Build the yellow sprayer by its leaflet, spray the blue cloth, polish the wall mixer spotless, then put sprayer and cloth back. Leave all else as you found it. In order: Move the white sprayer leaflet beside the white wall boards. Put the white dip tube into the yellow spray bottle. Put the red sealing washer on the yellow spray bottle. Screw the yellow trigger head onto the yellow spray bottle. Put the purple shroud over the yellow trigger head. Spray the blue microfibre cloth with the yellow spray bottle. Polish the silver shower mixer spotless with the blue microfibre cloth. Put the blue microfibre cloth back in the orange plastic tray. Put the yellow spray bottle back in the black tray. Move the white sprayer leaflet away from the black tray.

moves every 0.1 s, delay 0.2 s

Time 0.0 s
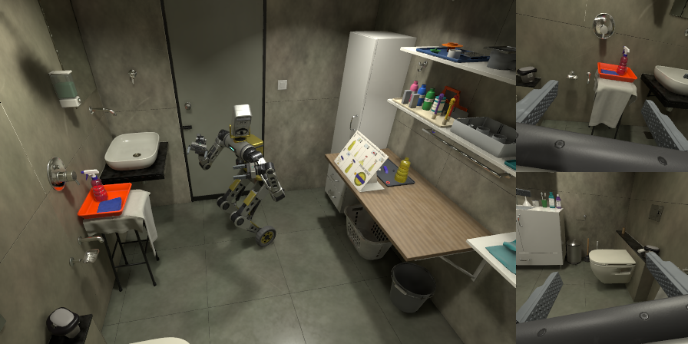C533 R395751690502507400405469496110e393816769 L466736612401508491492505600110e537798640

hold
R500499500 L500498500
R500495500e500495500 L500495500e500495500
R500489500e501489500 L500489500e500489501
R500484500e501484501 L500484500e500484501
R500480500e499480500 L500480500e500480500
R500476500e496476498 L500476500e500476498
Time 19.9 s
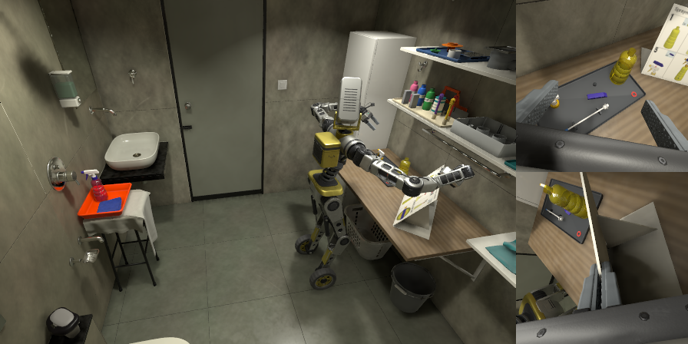C533 R763736591498571570572550452003e694708538 L720716735568561459448500414110e617700781

R500500500
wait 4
R500501500501500500540 L500500500500500500460
R500501500501500500540 L500500500500500500460
R500501500500500500540 L500500500500500500468
R500500500500500500540
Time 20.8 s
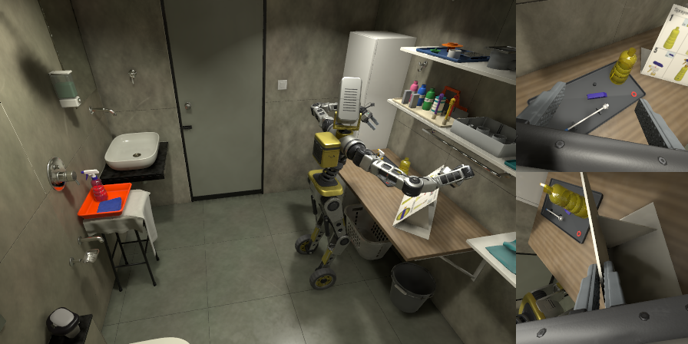C533 R762736591497571570572550452024e694708538 L720716735568561459448500415077e617700781

R500499500500500500540
R500500500500500500522
hold
hold
R500498498 L499503501
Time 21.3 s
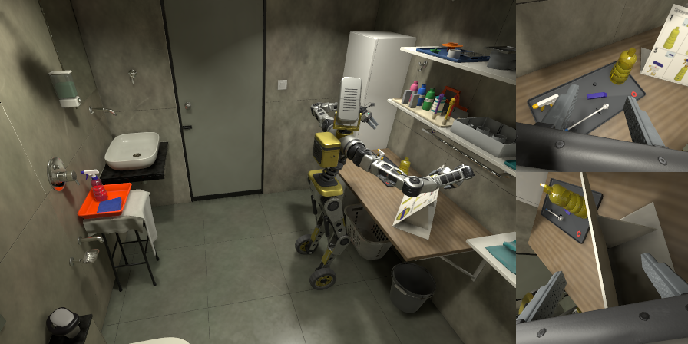C533 R762736591497571570572550452100e694708538 L720716735568561459448500415060e617700781

R500494495 L498510502501501500500
R500487489 L495521504503501500500
R501481482 L493533507504502500500
R500476480501500499500 L491542510504502501500
R498473484501500498500 L489548511505503501500
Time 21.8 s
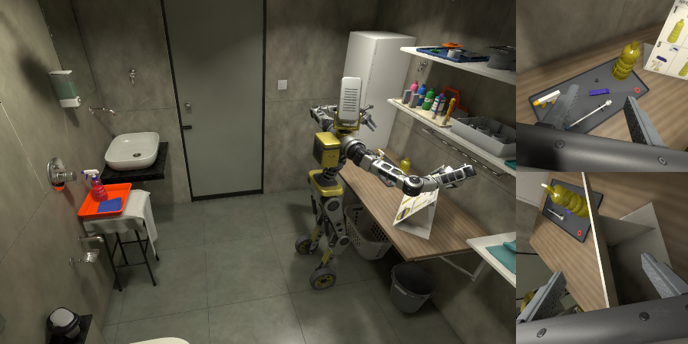C533 R762733587497571570572550452100e694707538 L719722736567562460447502415060e616705780

R494474496502501495500 L488550511506503501500e485534489
R490478513504501492500 L489550511507503501500
R486482527505500489500 L492544505508504501500
R483484538506500487500 L496537497510505501500
R483486539507501488500 L500526490511505501500
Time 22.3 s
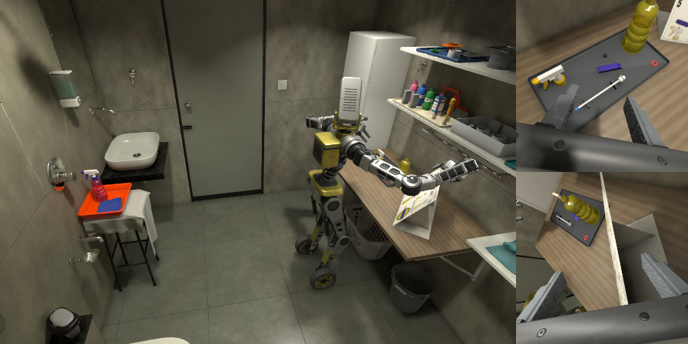C533 R759719588506567574577544454100e688704534 L713750742564568463441512420060e608725775

R486490532506501490500 L503515487510505501500
R489492526505500492500 L504509487509505501500
R490493524504500492500 L504508489509504502500e516506502
R489496527505500491500 L505509485510505502500e519530496
R486500532505500490500 L507510479512506501500
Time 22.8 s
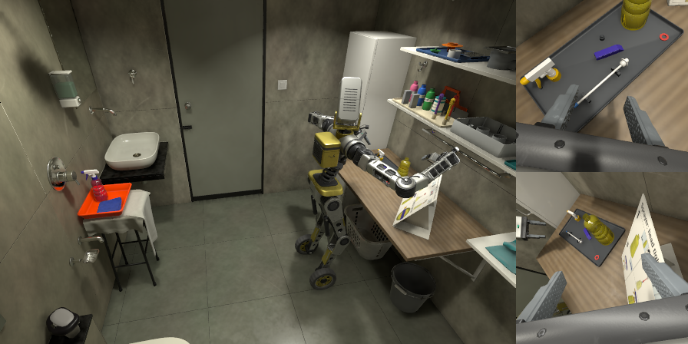C533 R752713605519558580584533457100e680704530 L714759736559575471434524429060e614719778

R485507533506501490500 L508511477514507501500
R485516535506501489500 L509512474515508502500
R484524536506501488500 L509512474516509502500
R484528537506500488500 L509512474517509502500
R484529535506500488500 L509513474517509502500
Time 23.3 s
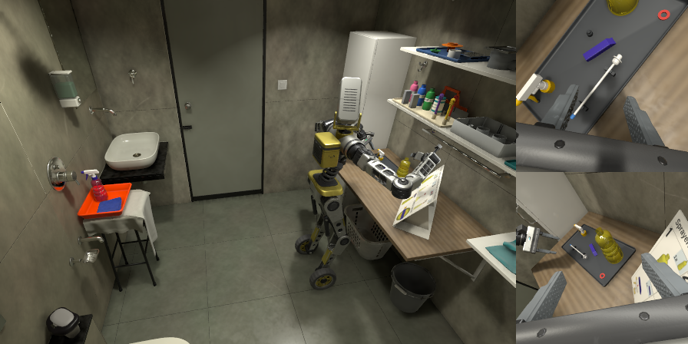C533 R744719623530545584589520458100e675704528 L719765724554583484425539447060e632738772

R485528533505501489500 L509512475515508501500
R486526530505501490500 L508511478514507501500
R489519525504500492500e513506505 L506509483511506501500
R492514518503500494500e511507506 L506507486509505501500
R493511515502500495500 L505507489508504501500
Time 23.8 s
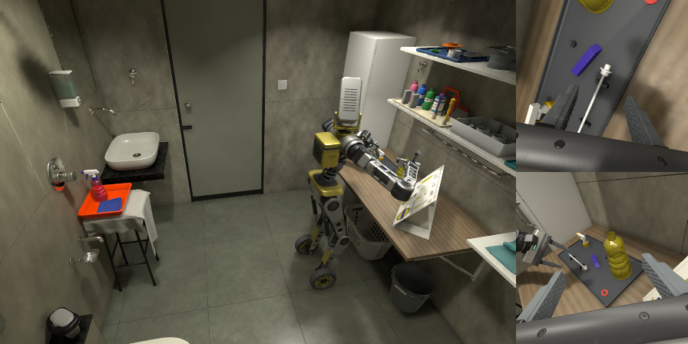C533 R736733640538530588591506459100e679708530 L723771712550586500418548470060e649747762

R492512514502500496500 L505508489507503501500
R494510513502500496500 L509513490507503501500
R495509510502500496500 L512520491506503501500
R498505506 L512519494504503500500
L509515498
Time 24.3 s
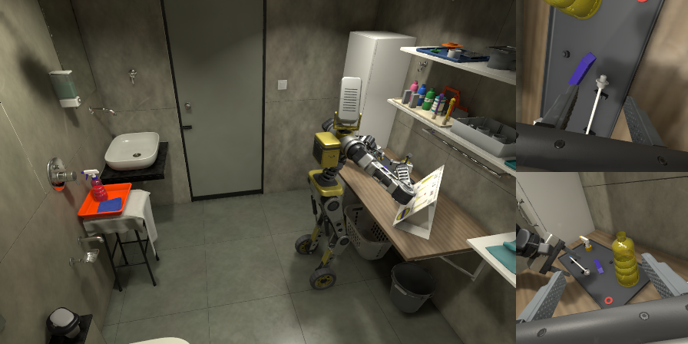C533 R733739647540523589591501459100e682718532 L727778706549587508415550482060e657750755

L504508501500500500500
R500500500
L500500500
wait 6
L502504500500500500462
L505509501
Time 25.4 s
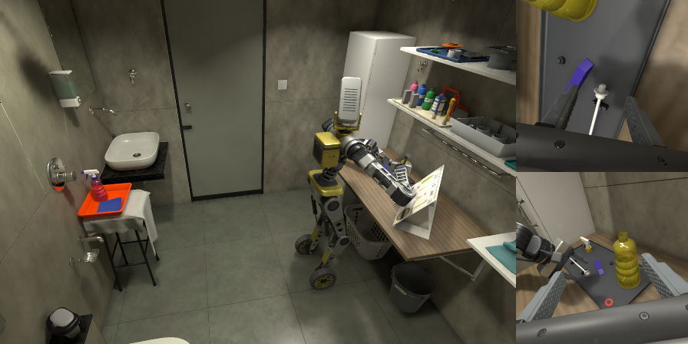C533 R733739647540523589591500459100e682719533 L730782706549587509415550484060e657751754

L507516501
L509519502
L509518502
L508515502
L506511501
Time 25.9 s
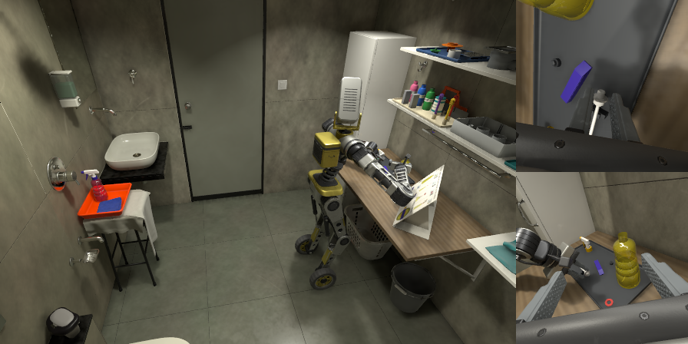C533 R733739647540523589591500459100e682719533 L733789706549587509415550484022e657753753

L504507501
hold
hold
hold
L500500500500500500478
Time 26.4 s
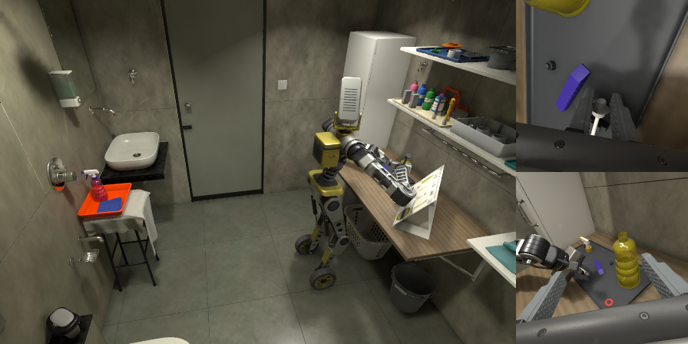C533 R733739647540523589591500459100e682719533 L735793707549587509415550484022e657753752

hold
hold
hold
L500498499
L500494499
L501485498
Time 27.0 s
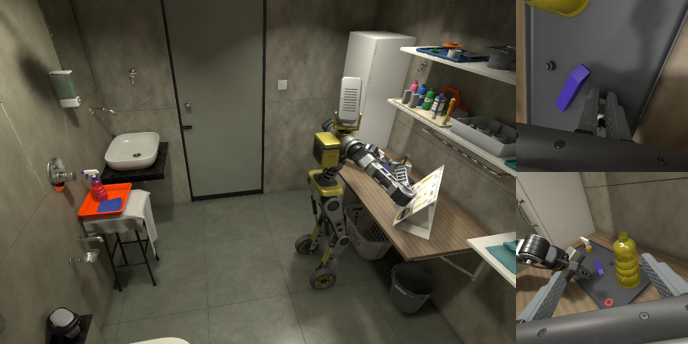C533 R733739647540523589591500459100e682719533 L735793707549587509415550484011e657753752

L502476497498500500500
L505468492494500499500
L508462485490500498500
L511457479486500497500e513497494
L513456477483500497500e513497492
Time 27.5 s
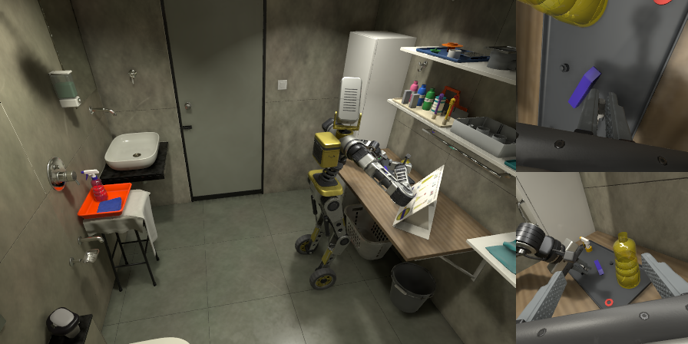C533 R733739647540523589591500459100e682719533 L737782704550586504415550481011e662750753

L514455477482500497500e514496492
L514455478481501497500e514495493
L513456480481501497500e513496493
R500500501 L513457483481500496500e511497493
R500500500 L513458484481500496500e510497492
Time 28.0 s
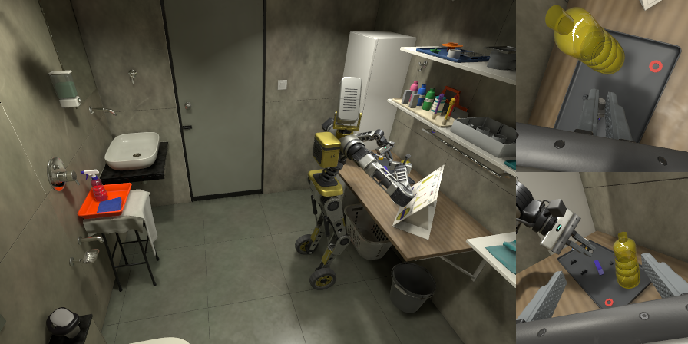C533 R733739647540523589591500459100e682719533 L744758692554581476418546466011e669748748

L513459486481500496500e510497492
L512460488482500496500e509498492
L512462489482500497500
L512463491481501497500
L511465492481501496500
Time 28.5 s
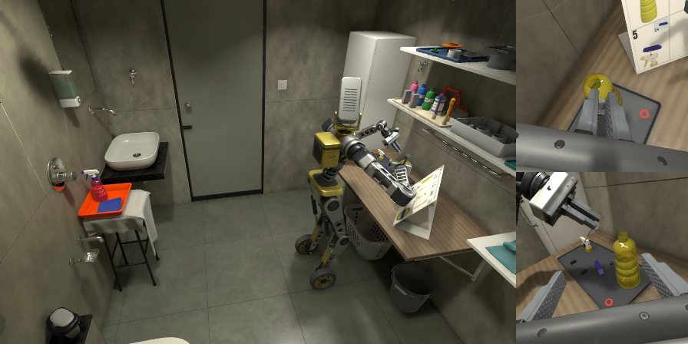C533 R733739647540523589591500459100e682719533 L750735685559564451421537451011e674747744

L511467494481500496500
L511468495481500497500
L510470496481500497500
L510472497482500496500e503506486
L510474498482500496500
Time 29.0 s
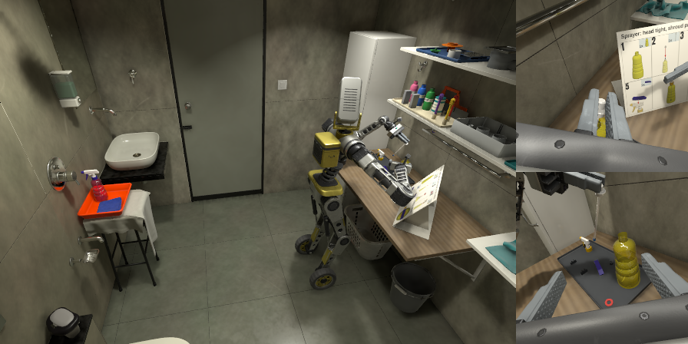C533 R733739647540523589591500459100e682719533 L756717681562540432422522442011e677747739

L510475499481500497500
L510478499482500497500
L509481500483500497500
L508486500486500497500
L505491500490500498500
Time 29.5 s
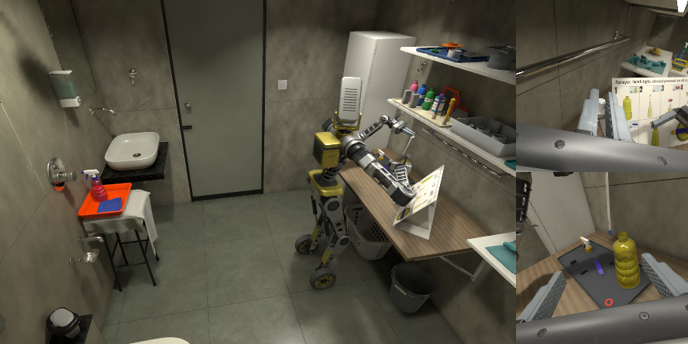C533 R733739647540523589591500459100e682719533 L761705680563514424422508437011e678750733

L503495500495500499500
hold
hold
hold
L500503500
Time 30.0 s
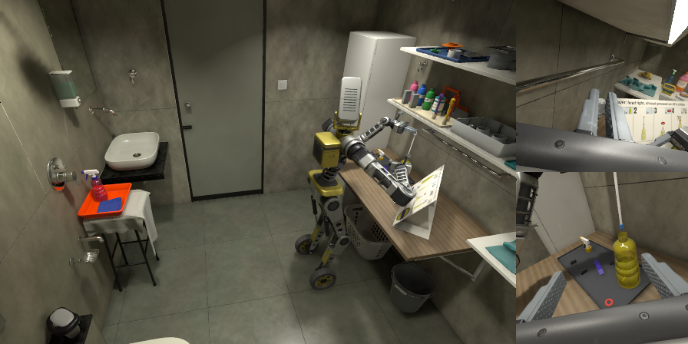C533 R733739647540523589591500459100e682719533 L764700680563500422422500437011e679751729

L500506500
L500512500
L500518500
L500526500
L500533500e484517493
L500538500
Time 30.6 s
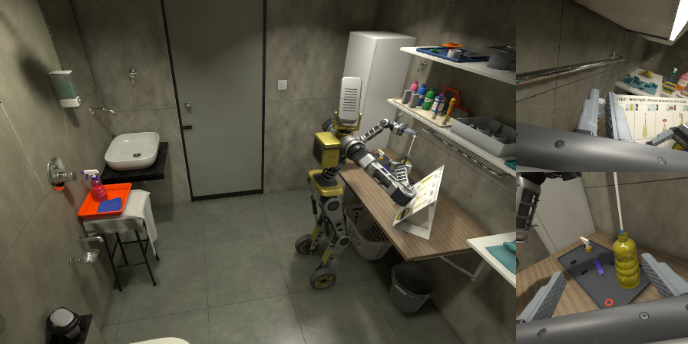C533 R733739647540523589591500459100e682719533 L764705680563500422422500437011e676754729

L500541500
L500542500
L500542500
L500542499
L500539499e486511489
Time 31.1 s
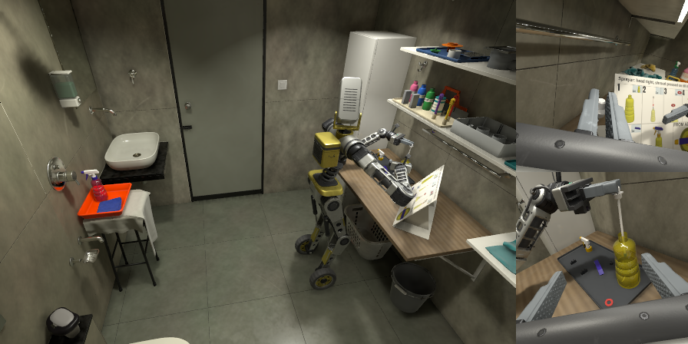C533 R733739647540523589591500459100e682719533 L764725680563500422422500437011e667762726

L500531500
L500524500
L500517500
L500512500
L500508500
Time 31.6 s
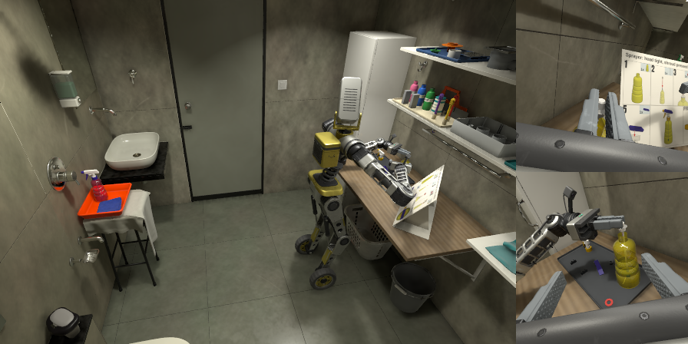C533 R733739647540523589591500459100e682719533 L764745680563500422422500437011e660767722

L500505500
hold
L500502500
hold
hold
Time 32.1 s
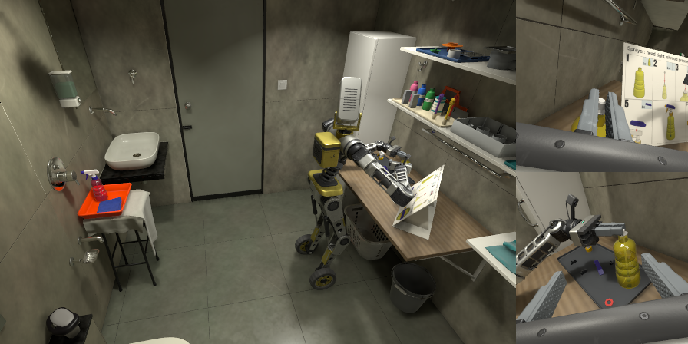C533 R733739647540523589591500459100e682719533 L764747680563500422422500437011e660768722

L500502500500500500530
hold
hold
R500500501
L500499501
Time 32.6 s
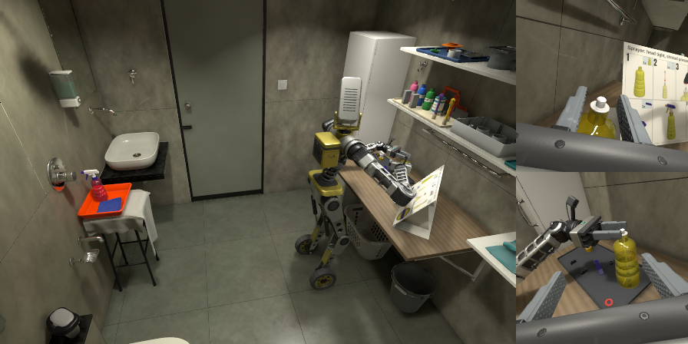C533 R733739647540523589591500459100e682719533 L764748680563500422422500437041e659768721

L498497503
R500500499 L495495506
R500500500 L489493511501500501500
R500500500 L485494513502499503500
L482499513504498505500
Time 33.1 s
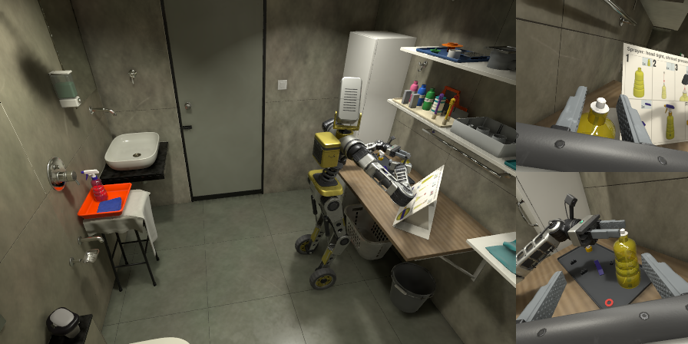C533 R733739647540523589591500459100e682719533 L762746682563500422422500437041e658768724

L482508507507497508500
L484516499509496510500
L485521493510495512500
L486522492511495513500e492502503
L486523493512495513500
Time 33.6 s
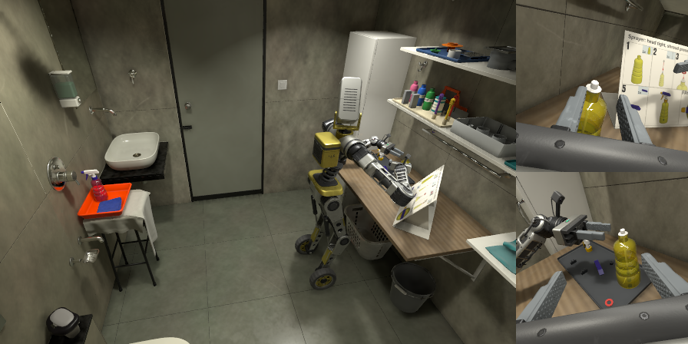C533 R733739647540523589591500459100e682719533 L753750685566518427426498432041e650769731

L485523493512495513500
L485523493511495513500
L484523493511495513500
L484522493512495513500
L484522493512495513500
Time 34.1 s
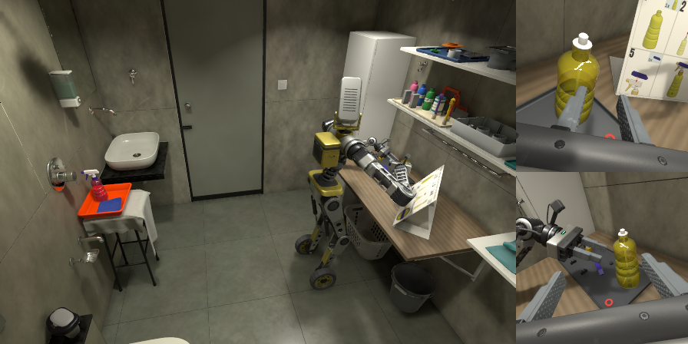C533 R733739647540523589591500459100e682719533 L745762681565548440434496425041e648770731

L485522493511495514500
L484522493511496514500
L485522493511496513500
L486523493511495512500
L491524493509496510500
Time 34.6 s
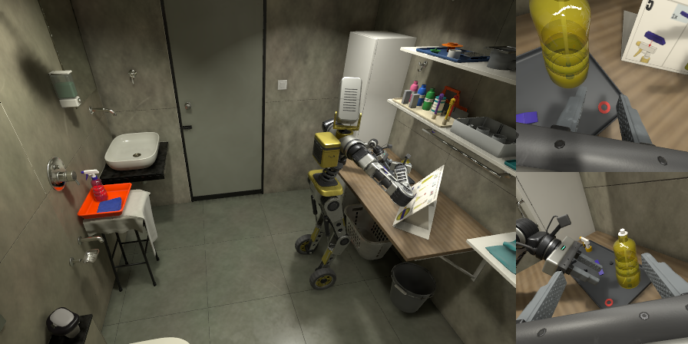C533 R733739647540523589591500459100e682719533 L737773678555571457441497419041e650770728

L498525492506498507500e508498497
L503522493504499504500e507497502
L505517496502499502500e504498501
L504510497
hold
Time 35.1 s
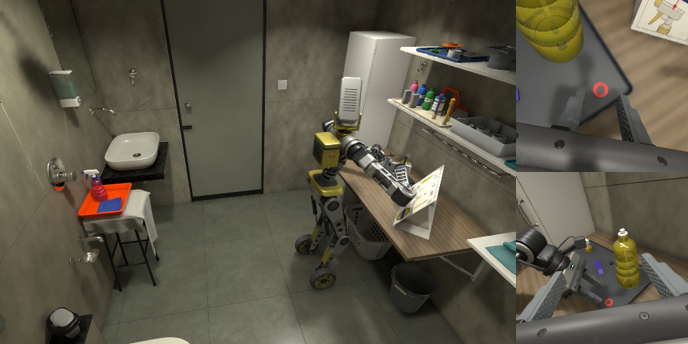C533 R733739647540523589591500459100e682719533 L734785674545584471446500416041e654769726

hold
hold
hold
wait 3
L503505499500500500495
L505510498
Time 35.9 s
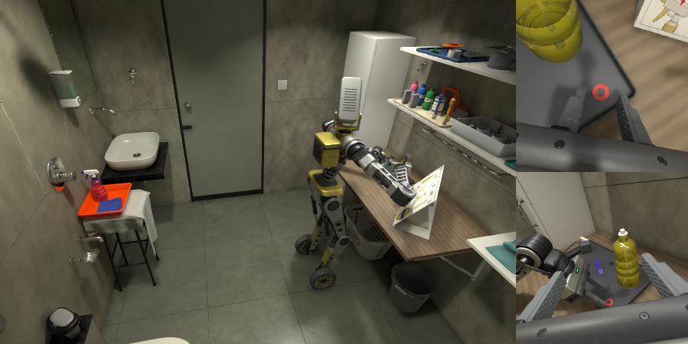C533 R733739647540523589591500459100e682719533 L735788674545585472447500415041e654769725

L507513496e504498502
L507515495e506496506
L506513496e505497504
L504508497
L502503499
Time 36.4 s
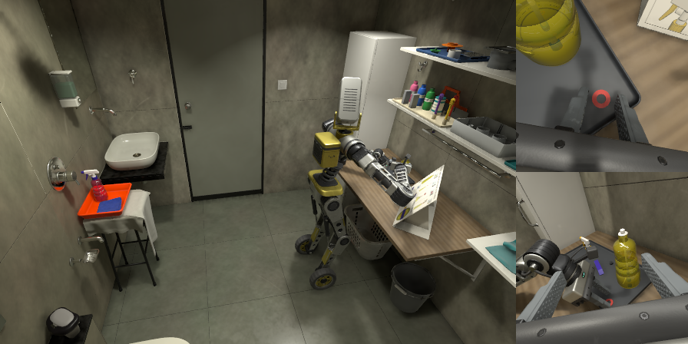C533 R733739647540523589591500459100e682719533 L738794672545585472447500415036e656768726

hold
L500502500
hold
L500502500500500500497
hold
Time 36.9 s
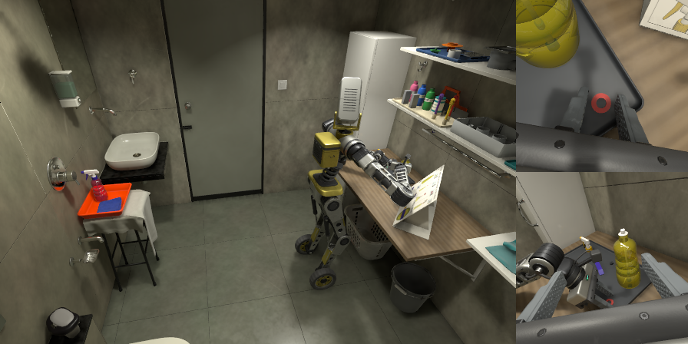C533 R733739647540523589591500459100e682719533 L739795671545585472447500415036e657768726

L500502500500500500497
hold
L500502500500500501497
hold
L500502500500500500497
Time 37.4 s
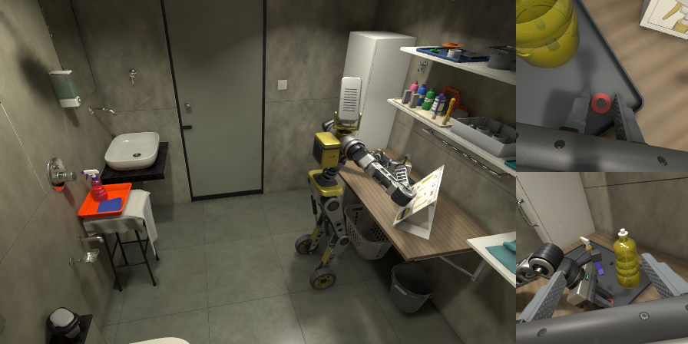C533 R733739647540523589591500459100e682719533 L739795671546584471447500415027e657768726

hold
L500502500500500500497
hold
hold
hold
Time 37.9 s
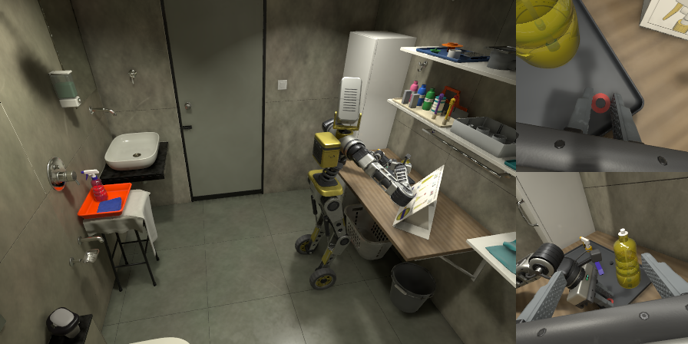C533 R733739647540523589591500459100e682719533 L739795671546584471447500415024e656768726

L500498500
L500493500
L501483501500499500500
L502474501500498500500
L506465502500496500500e521487506
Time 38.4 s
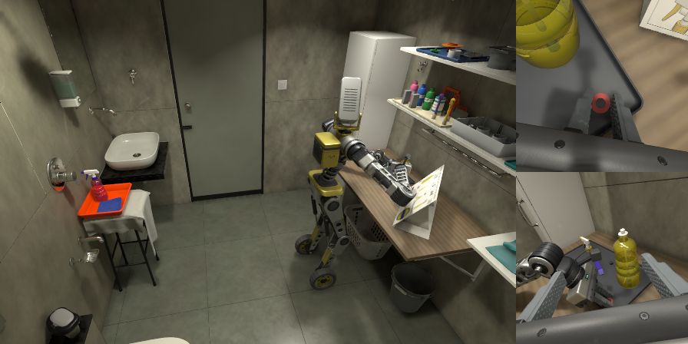C533 R733739647540523589591500459100e682719533 L739793672545585472447500415024e658768726

L509458504500494500500e527482508
L512454505500493501500e533475510
L513453505500491501500e535469512
L514452506501490500500e535465511
L514452507500491500500e533462512
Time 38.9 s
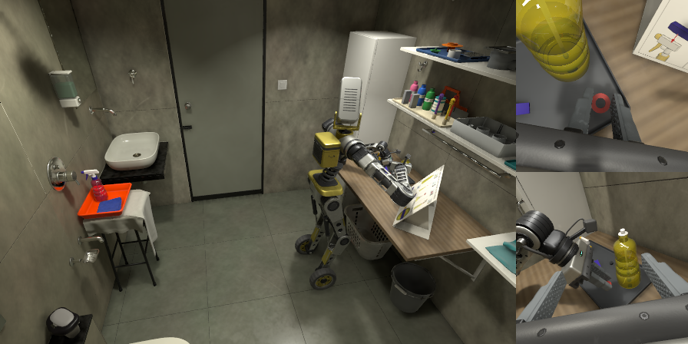C533 R733739647540523589591500459100e682719533 L743772673548585476456500410024e672757731

L515454506500491500500e532457513
L516457507500491500500e527459508
L520467507500494500500e520469500
L524478507500496500500
L527491508
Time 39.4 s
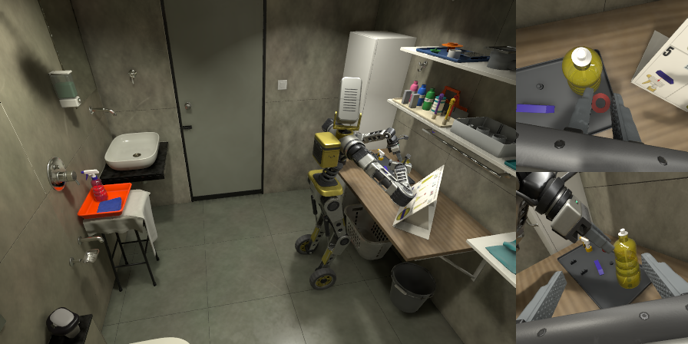C533 R733739647540523589591500459100e682719533 L750750677551585485471500404024e685740735

L527498508500499500500
L521502506
L513501503
L506501501
hold
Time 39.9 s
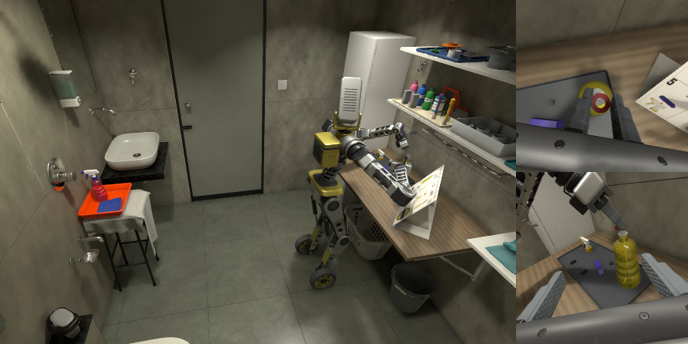C533 R733739647540523589591500459100e682719533 L764744680551585487475500403024e691732732

hold
hold
L500501501
L500502501
L499504500
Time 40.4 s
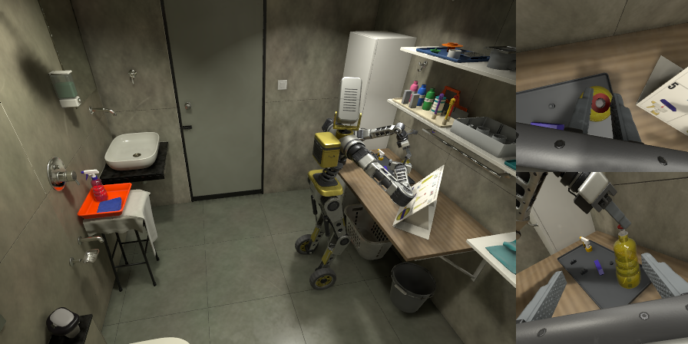C533 R733739647540523589591500459100e682719533 L765745681551585487475500403024e691732732

L499506500
L500508500
L500508500
L500507500
L500505500
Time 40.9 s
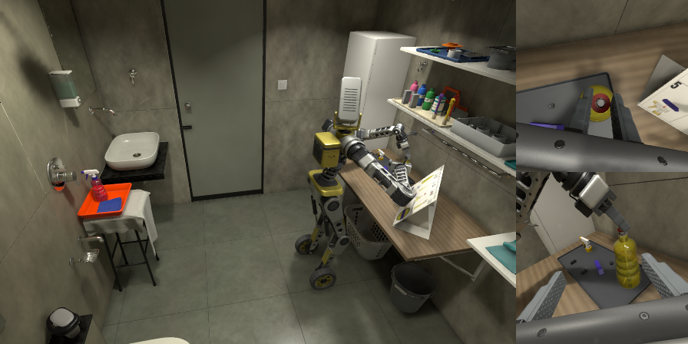C533 R733739647540523589591500459100e682719533 L765747681551585487475500403024e690734733

L500503500
hold
hold
L500501500500500500512
hold
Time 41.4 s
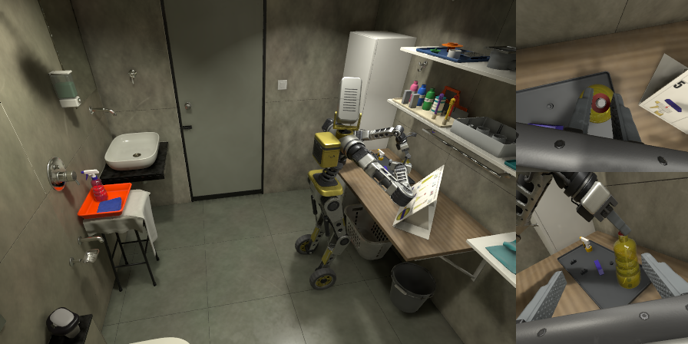C533 R733739647540523589591500459100e682719533 L765749681552585487475500403024e690734733

hold
L500500500
L500498500
L500495500
L501491502499499500500
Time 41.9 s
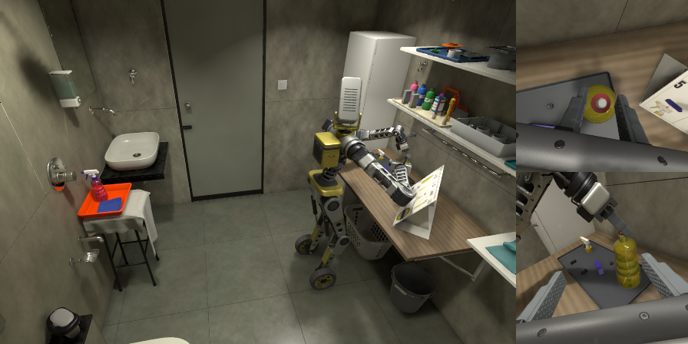C533 R733739647540523589591500459100e682719533 L765749681552585487475500403036e690734733

L503488506499497501500
L508490515499494502500
L514496525498490503500
R502501502500501500500 L518503535497486503500
R504504505501502500500 L520507540496483504500
